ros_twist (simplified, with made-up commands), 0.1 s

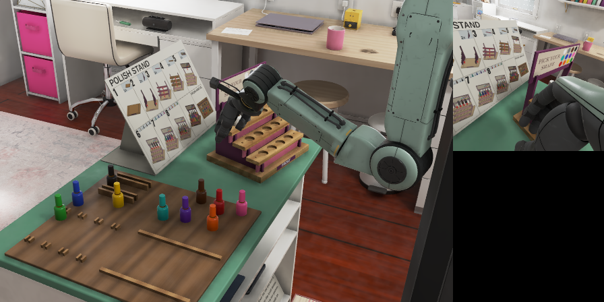R 404 -357 165, 40 -12 -91, -22 -97 3, 22, tips 20 36 149, 30 76 151, 8 77 150, -13 49 80. Base. Camera 480 900 803, -6 -87 -48, -100 6 2

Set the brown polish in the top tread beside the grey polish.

twist: {linear: {x: 0.100, y: 0.182, z: -0.089}, angular: {x: 0.02, y: -0.07, z: 0.02}}
gripper: {position: 0.022}
thumb: {thumb_x: 0.000, thumb_y: 0.000, thumb_z: 0.000}
index: {index_x: 0.000, index_y: 0.000, index_z: 0.000}
middle: {middle_x: 0.000, middle_y: 0.000, middle_z: 0.000}
ring: {ring_x: 0.000, ring_y: 0.000, ring_z: 0.000}
cmd_vel: {linear: {x: 0.000, y: 0.000}, angular: {z: 0.00}}
